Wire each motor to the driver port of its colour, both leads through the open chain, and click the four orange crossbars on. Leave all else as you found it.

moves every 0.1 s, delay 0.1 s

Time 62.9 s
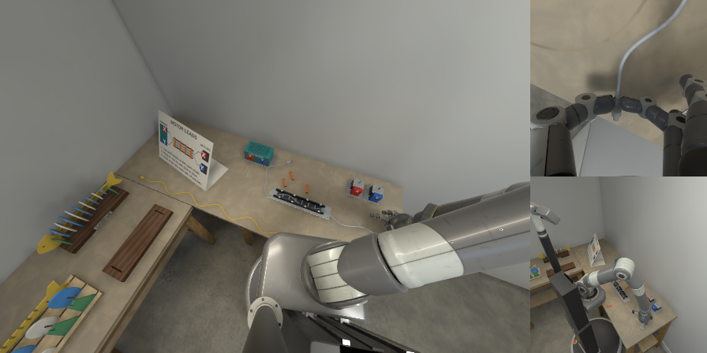C558 R653708306506599509471493595005t500483657i530594677m500512660r470594676e617549274

R545501481501482504500
R545501481501482504500
R546501481501482504500
R544501483501482504500
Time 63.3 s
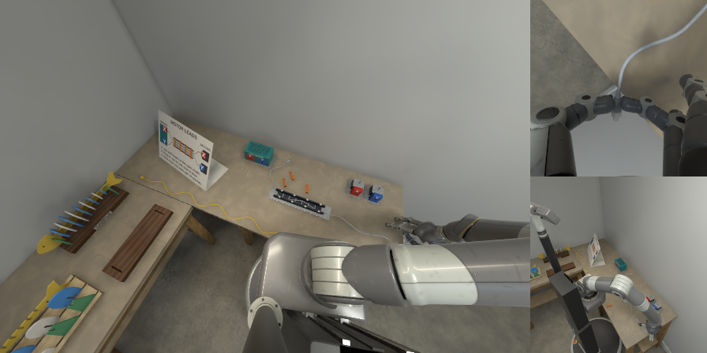C558 R673708298497599510446490583005t500483657i530594677m500512660r470594676e626561256

R538501485500484503500
R528501489500489502500
R514500495500495500500
hold
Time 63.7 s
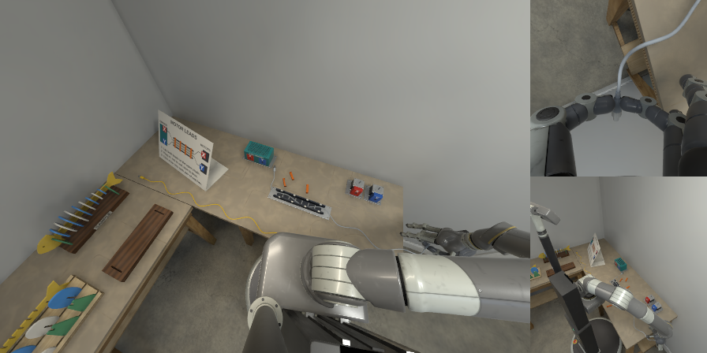C558 R685709293491599510433487573005t500483657i530594677m500512660r470594676e631570251

hold
hold
R490499507499498500500
R478498515499496499500
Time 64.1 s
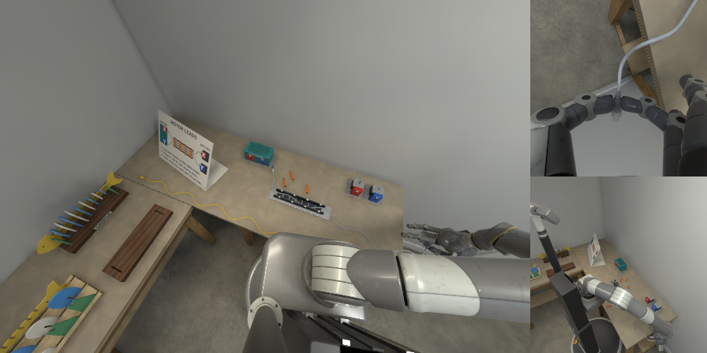C558 R683708294491599509432488572005t500483657i530594677m500512660r470594676e630569252

R469498523499494499500
R464497526498493499500
R462498527498494499500
R462499527499494499500
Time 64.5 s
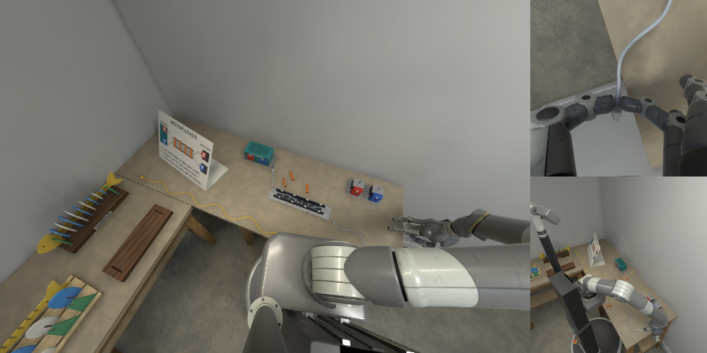C558 R669708305493600506425491566005t500483657i530594677m500512660r470594676e627562260

R462500527499493499500
R462499527499493499500
R462499528499493499500
R462500527499493499500
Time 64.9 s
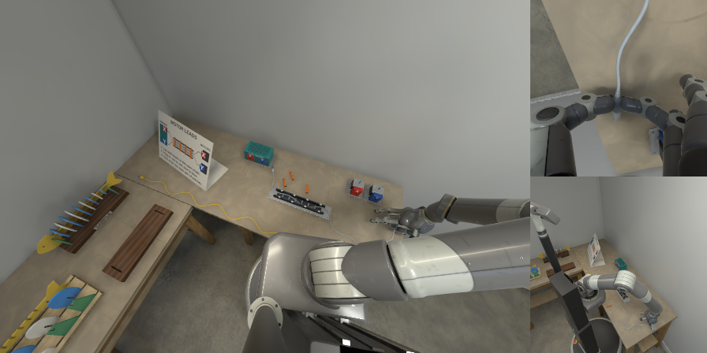C558 R652707317495600504418493557005t500483657i530594677m500512660r470594676e622556272

R462500527499493499500
R462499527499493499500
R462500527499493499500
R463501526499494498500
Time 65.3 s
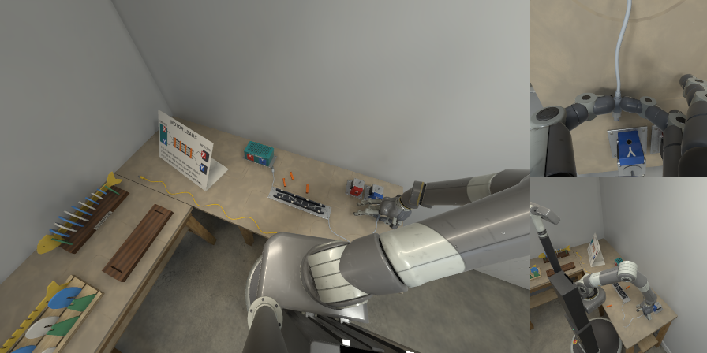C558 R635707329496600502413496548005t500483657i530594677m500512660r470594676e616552285

R464502526499494498500
R465503526499494499500
R469506527499494499500
R476507527500495499500
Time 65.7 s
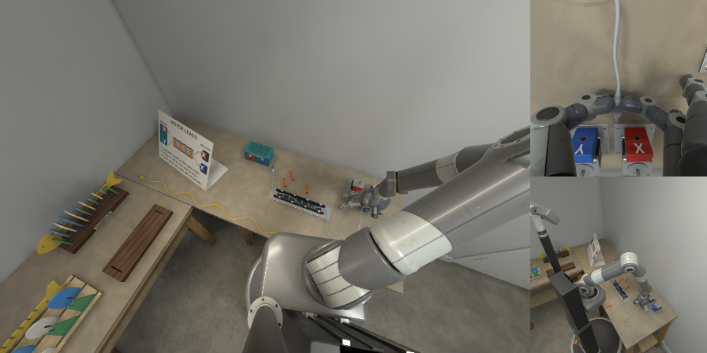C558 R620709341499600500408499540005t500483657i530594677m500512660r470594676e608551300

R490506526500497499500
R502503522
R504501513
hold
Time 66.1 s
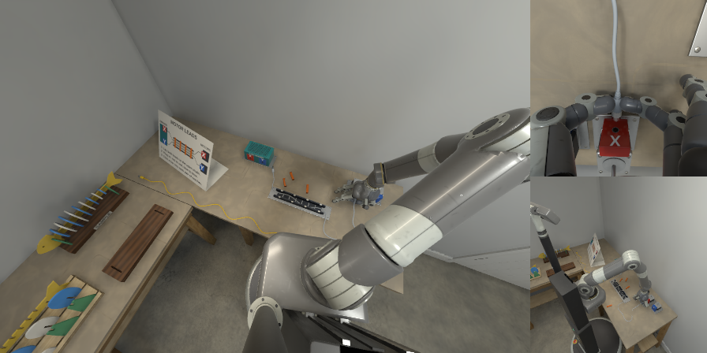C558 R618711350500600500407500538005t500483657i530594677m500512660r470594676e607554306

R500500500
R500500500
R501500501
R502499504
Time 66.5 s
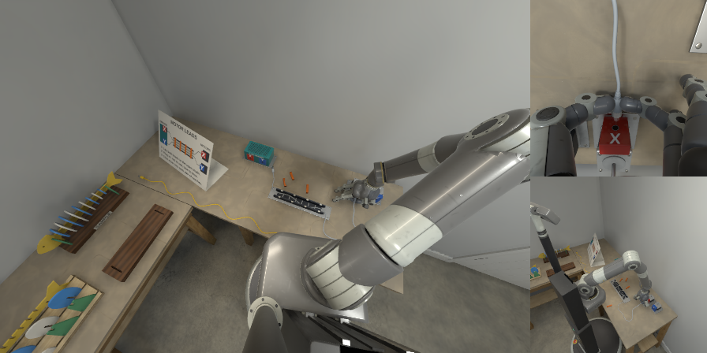C558 R618711350500600500407500538005t500483657i530594677m500512660r470594676e607554306

R504499507
R504499507500499500500
R502500506
R501500505
